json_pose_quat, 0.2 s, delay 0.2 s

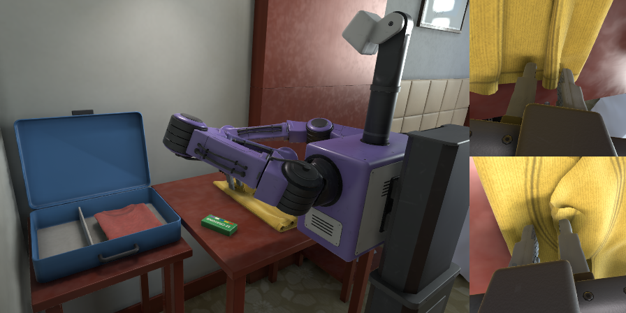R 558 67 93, 0 -24 -97, 1 -97 24, 26. L 261 3 97, -8 -41 -91, 4 -91 40, 26. Base. Camera -354 710 587, 78 -54 -32, -56 -83 4
{"right": {"position": [0.558, 0.067, 0.093], "rotation": [0.121, 0.993, 0.002, -0.001], "gripper": 0.026}, "left": {"position": [0.261, 0.003, 0.097], "rotation": [0.208, 0.977, 0.011, -0.043], "gripper": 0.026}, "base": [0.000, 0.000, 0.000]}

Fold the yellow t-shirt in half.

{"right": {"position": [0.560, 0.087, 0.094], "rotation": [0.040, 0.999, 0.002, 0.000]}, "left": {"position": [0.263, 0.027, 0.106], "rotation": [0.123, 0.991, 0.007, -0.044]}}
